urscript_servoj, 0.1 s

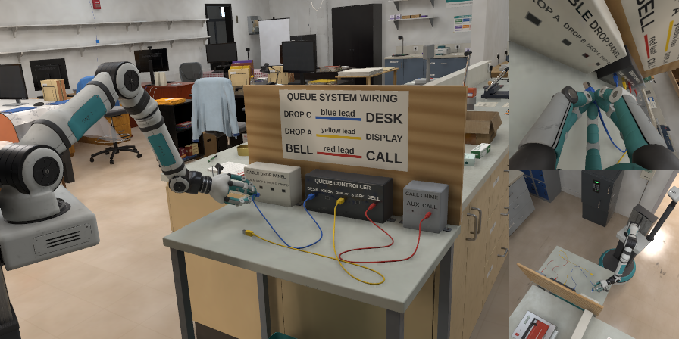R joints -27 56 98 59 -55 62, 750 147 934, 87 -36 -33, -35 -93 8, 7, tips 0 -11 145, 12 -5 146, 9 8 146, -9 8 145, -12 -4 146. Torso joints 736. Base. Camera -87 -1171 1467, 52 81 -28, 82 -56 -7
servoj([-0.4637, 0.9814, 1.7152, 1.0375, -0.9686, 1.0892])
rq_move(244)
set_thumb([0.000, -0.011, 0.145])
set_index([0.012, -0.005, 0.146])
set_middle([0.009, 0.008, 0.146])
set_ring([-0.009, 0.008, 0.145])
set_little([-0.012, -0.004, 0.146])
set_torso([0.736])
set_base([0.000, 0.000, 0.0000])

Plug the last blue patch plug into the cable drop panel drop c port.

servoj([-0.4894, 1.1027, 1.5906, 1.0654, -1.1329, 1.1104])
rq_move(255)
set_thumb([0.000, -0.006, 0.142])
set_index([0.001, -0.001, 0.140])
set_middle([0.000, 0.000, 0.140])
set_ring([-0.001, 0.002, 0.140])
set_little([-0.001, 0.000, 0.140])
set_base([0.000, 0.000, -0.0003])
